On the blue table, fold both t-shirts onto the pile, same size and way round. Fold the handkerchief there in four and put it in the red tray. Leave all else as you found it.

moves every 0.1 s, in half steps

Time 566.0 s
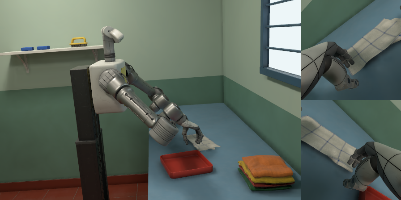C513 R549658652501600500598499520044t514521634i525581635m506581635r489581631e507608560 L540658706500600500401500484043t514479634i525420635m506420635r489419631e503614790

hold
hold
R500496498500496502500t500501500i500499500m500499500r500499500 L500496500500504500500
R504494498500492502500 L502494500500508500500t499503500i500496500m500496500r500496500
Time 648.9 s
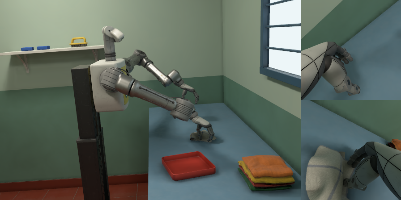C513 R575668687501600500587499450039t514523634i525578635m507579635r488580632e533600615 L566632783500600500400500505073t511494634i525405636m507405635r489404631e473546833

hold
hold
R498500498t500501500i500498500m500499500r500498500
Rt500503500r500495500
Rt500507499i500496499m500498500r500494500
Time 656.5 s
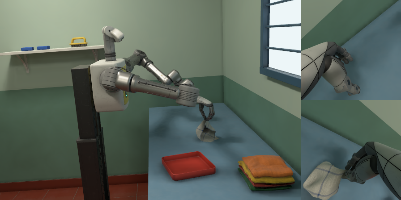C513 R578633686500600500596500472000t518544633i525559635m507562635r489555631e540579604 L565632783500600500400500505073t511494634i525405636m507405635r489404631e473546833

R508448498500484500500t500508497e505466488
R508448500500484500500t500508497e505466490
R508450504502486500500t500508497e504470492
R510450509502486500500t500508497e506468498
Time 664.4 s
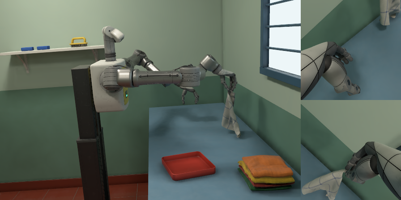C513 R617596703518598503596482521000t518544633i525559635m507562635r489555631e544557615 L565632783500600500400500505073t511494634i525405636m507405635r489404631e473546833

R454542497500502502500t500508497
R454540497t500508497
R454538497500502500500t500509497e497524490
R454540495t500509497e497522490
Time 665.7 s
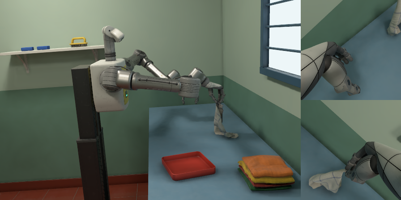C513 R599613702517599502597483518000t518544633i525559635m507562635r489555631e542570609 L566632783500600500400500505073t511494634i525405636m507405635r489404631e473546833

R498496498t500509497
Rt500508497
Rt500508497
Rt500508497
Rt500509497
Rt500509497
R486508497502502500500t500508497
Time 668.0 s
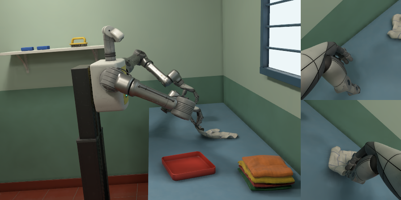C513 R562648701516599502598484512000t518544633i525559635m507562635r489555631e534596607 L565632783500600500400500505073t511494634i525405636m507405635r489404631e473546833

R454538499500502502500t500508497
R454538497500502502500t500508497
R452536497500502502500t500508497
R450534497500502504500t500509497
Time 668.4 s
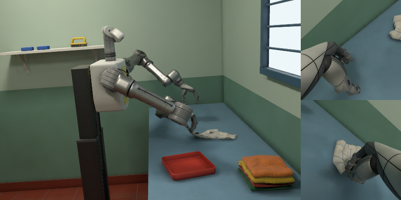C513 R553656700515599502598485510000t518544633i525559635m507562635r489555631e530603608 L565632783500600500400500505073t511494634i525405636m507405635r489404631e473546833

R450532499500502504500t500509497e485526509
R452530497500502504500t500508497e487522509
R456526497500502504500t500508497
R464520498500502504500t500508497
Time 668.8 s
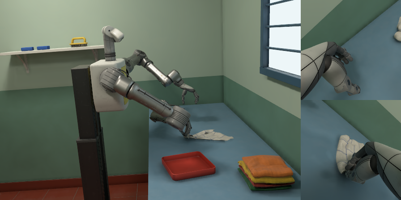C513 R543662700512599502599488509000t518544633i525559635m507562635r489555631e527609609 L565632783500600500400500505073t511494634i525405636m507405635r489404631e473546833

R474512498t500509497
R484506497t500509497
R492502498t500509497
Rt500508497
Rt500508497
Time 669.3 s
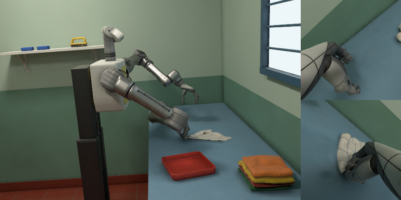C513 R540664700511599501599489508000t518544633i525559635m507562635r489555631e525611610 L566632783500600500400500505073t511494634i525405636m507405635r489404631e473546833

Rt500508497 Lt500503500i500498500
Rt500509497 L500498494500502500500t500499500i500502500m500504500r500504500
Rt500509497 L503500486500506500500m500505500r500505500
Rt500509497 L509502477500512500500t501496500r500504500
Rt500508497 L514504467500518500500t500498500i500503500
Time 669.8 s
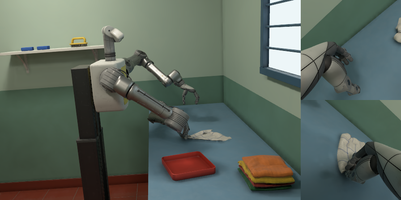C513 R540664700511599501599489508000t518544633i525559635m507562635r489555631e525611610 L567632781500600500400500510069t511493634i525407636m507409635r489408631e475547832

Rt500508497 L518508459502522500500t500498500
Rt500508497 L519510453502526500500t500498500
Rt500509497 L521508451500528500500
Rt500509497 L521508449500528500500t500498500
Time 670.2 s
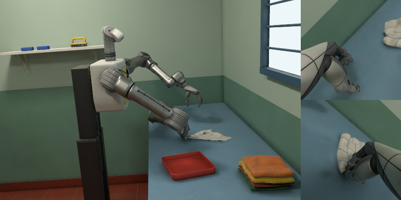C513 R541664700511599501599489508000t518544633i525559635m507562635r489555631e525611610 L571634772500600500404499528066t512491634i525409636m507409635r489408631e482550830

Rt500509497 L519510451500528500500t500501500i500499500
Rt500508497 L519510451500528500500t500496500i500502500m500502500
Rt500508497 L519510451498528500500t500501500i500500499m499500500
Rt500508497 L517510451500528500500t500502500i500499500m500500499
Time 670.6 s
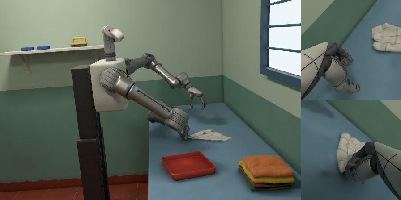C513 R540664700511599501599489508000t518544633i525559635m507562635r489555631e525611610 L576637762499600500412499547063t512489635i525410636m506410635r489408631e491553827

Rt500509497 L515510453500528498500t500497500i500502500m500501500e546500475
Rt500509497 L515510453500528498500t500500499i500501500m500499500
Rt500509497 L513510453500528500500t500500499i500501500m500500501
Rt500508497 L511512453500528500500t500496500i500503500m500501500
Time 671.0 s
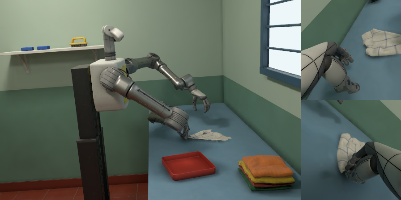C513 R540664700511599501599489508000t518544633i525559635m507562635r489555631e525611610 L580640752500600501424499565063t512490634i525410636m506410635r489408631e501553822

Rt500508497 L511512455500528500500t500499500i500499500m500499500
Rt500508497 L511512455500526500500m500499500
Rt500509497 L511512455500526500500
Rt500509497 L509512452500528500500t500501500
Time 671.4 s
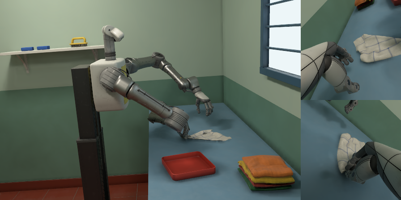C513 R540664700511599501599489508000t518544633i525559635m507562635r489555631e525611610 L583643743500600500438499579063t512488634i525410636m506409636r489408631e510552815

Rt500508497 L509512454500528500500
Rt500508497 L509512454500528500500
Rt500508497 L509514454500528500500
Rt500509497 L507512454500528500500
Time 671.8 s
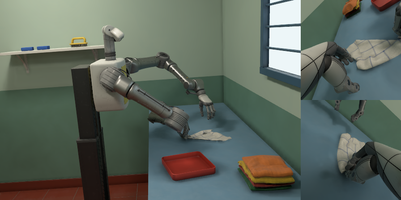C513 R540664700511599501599489508000t518544633i525559635m507562635r489555631e525611610 L586647734499600500456500590063t512489634i525409636m506409636r489408631e519552807

Rt500509497 L505514456500528500500
Rt500509497 L505514456500528500500
Rt500508497 L504514458500526500500
Rt500508497 L502512464500524500500
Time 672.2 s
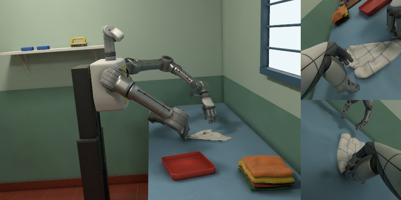C513 R540664700511599501599489508000t518544633i525559635m507562635r489555631e525611610 L587650725499600500475500597063t512489634i525409636m506409636r489408631e525559800

Rt500508497 L502508472500520498500e522520469
Rt500509497 L499506478500514498500e518514475
Rt500509497 L499502486500508500500
Rt500508497
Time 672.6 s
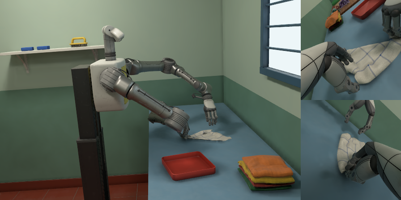C513 R540664700511599501599489508000t518544633i525559635m507562635r489555631e525611610 L588652720499600500486500599063t512489634i525409636m506409636r489408631e528562796

Rt500508497
Rt500508497
Rt500509497
Rt500509497
Rt500509497 Lt500498500i500502500m500502500r500502500
Rt500508497 L498502500t501495500i500505500m500505500r500505500
Rt500508497 L498506500500502498500m500505500
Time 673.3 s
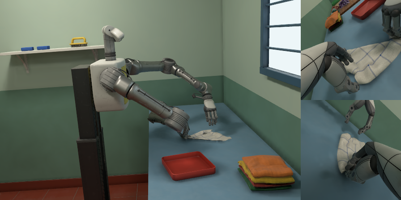C513 R540664700511599501599489508000t518544633i525559635m507562635r489555631e525611610 L588652720499600500486500599060t512487634i525411636m506411636r489410631e528562796

Rt500508497 L498512500500504498500t500500499i500500499m500501500r500504500
Rt500509497 L500516500500504500500t500496500i500502500m500502500
Rt500509497 L500520500500506500500t500499500
Rt500508497 L498524500498506498500t500498500i500502500r500501500
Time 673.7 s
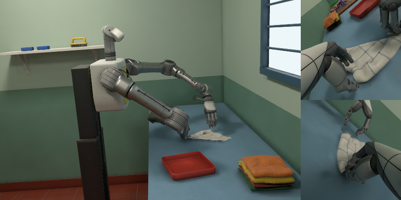C513 R540664700511599501599489508000t518544633i525559635m507562635r489555631e525611610 L588656721500600500489500599053t513483634i525414635m506414636r489414631e528566795

Rt500508497 L496526502498506498500t500494500i500504500m500503500
Rt500508497 L498524502t500499500i500501500m500501500
Rt500509497 L498524500500502500500t500501500
Rt500509497 L498524498
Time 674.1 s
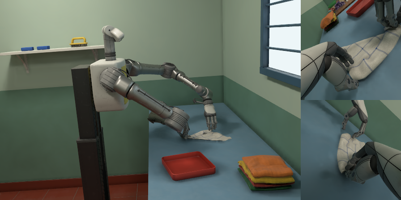C513 R540664700511599501599489508000t518544633i525559635m507562635r489555631e525611610 L588662721500600499492501600049t513481634i525416635m506416636r489415631e528571794

Rt500509497 L498522498i500499500
Rt500508497 L498518498
Rt500508497 L498512498
Rt500508497 L498508498
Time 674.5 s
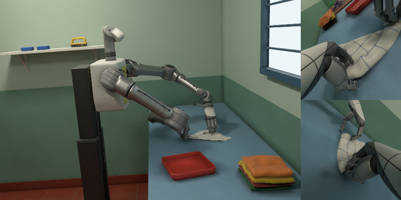C513 R540664700511599501599489508000t518544633i525559635m507562635r489555631e525611610 L588666721500600499493501600051t513483634i525416635m506416636r489415631e528574793

Rt500509497
Rt500509497
Rt500508497
Rt500508497
Rt500508497
Rt500509497 Lm500501500
Rt500509497 Lr500503500
Rt500509497 Lt500495500i500503500m500502500r500507500
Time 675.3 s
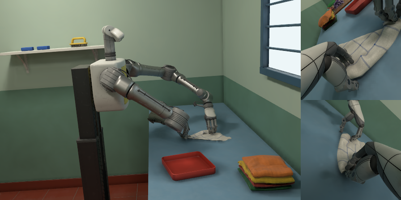C513 R540664700511599501599489508000t518544633i525559635m507562635r489555631e525611610 L588667721500600499493501600051t513483634i525416635m506417636r489416631e528575793

Rt500508497 Lt500498500i500502500r500501500
Rt500508497 Lt500498500i500501500r500502500
Rt500508497 Lt500494499i500503499m500503499r500504500
Rt500508497 Lt500499500i500501500m500501500r500501500
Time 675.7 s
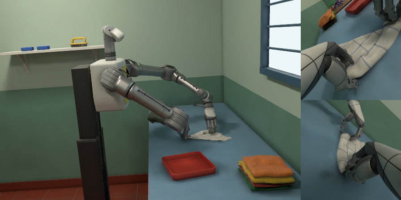C513 R540664700511599501599489508000t518544633i525559635m507562635r489555631e525611610 L588667721500600499493501600043t514478634i525419635m506419635r489421631e528575793

Rt500509497 Lt500495500i500504500m500502500r500504500
Rt500509497 Lt500500501i500502501m500502501r500499500
Rt500509497 Lt500498500i500501500m500501500r500503500
Rt500508497 Lt500493499i500503499m500503499r500504500
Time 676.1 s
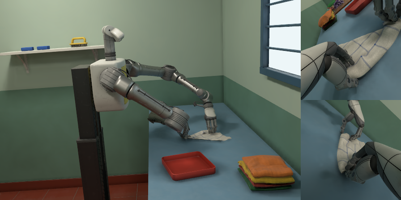C513 R540664700511599501599489508000t518544633i525559635m507562635r489555631e525611610 L588667721500600499493501600040t514477634i525421635m506421636r489422631e528575793

Rt500508497 Lt500498500i500503500m500504500r500502500
Rt500508497 Lt500498500i500502500m500502500r500503500
Rt500509497 Lt500496500i500503500m500502500r500503500
Rt500509497 Lt501491498i500506499m500503499r500504500
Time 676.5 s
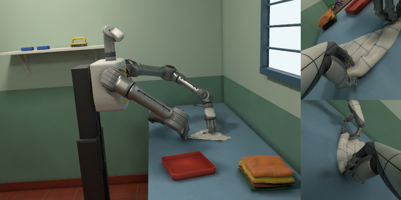C513 R540664700511599501599489508000t518544633i525559635m507562635r489555631e525611610 L588667721500600499493501600032t515472634i525424635m506424635r489427631e528575793

Rt500508497 Lt500491498
Rt500508497 Lt500493498i500505499m500504499r500503500
Rt500508497 Lt500496500
Rt500509497 Lt499498500r500502500
